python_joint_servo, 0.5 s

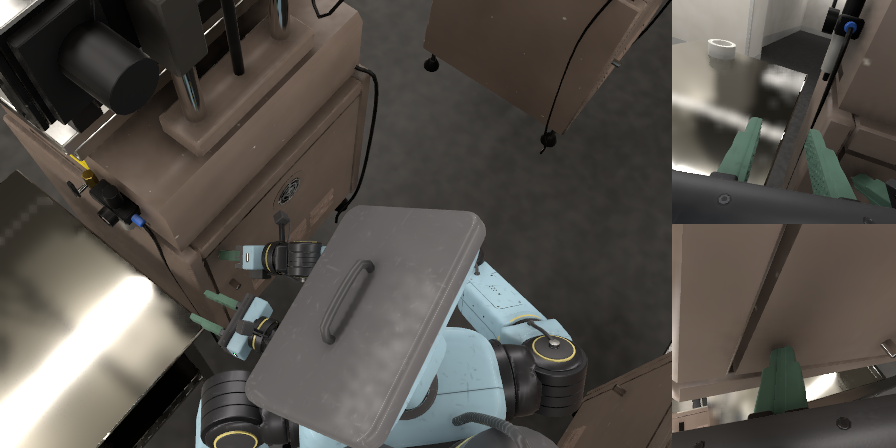R joints 51 -5 -87 76 -152 31 -90, 405 271 621, 33 79 -52, 25 -60 -76, 0. L joints -23 15 -33 140 -81 -96 68, 264 311 713, 54 82 -19, 83 -55 1, 42. Torso joints 66. Camera -146 138 1995, 40 -7 -91, -12 -99 3
right.servo_j([0.889, -0.086, -1.518, 1.325, -2.658, 0.534, -1.570])
right.gripper.move(0.000)
left.servo_j([-0.399, 0.268, -0.576, 2.445, -1.414, -1.682, 1.193])
left.gripper.move(0.042)
torso.move(0.066)

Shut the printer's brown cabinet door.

right.servo_j([0.831, 0.089, -1.471, 1.718, -2.778, 0.744, -1.483])
right.gripper.move(0.056)
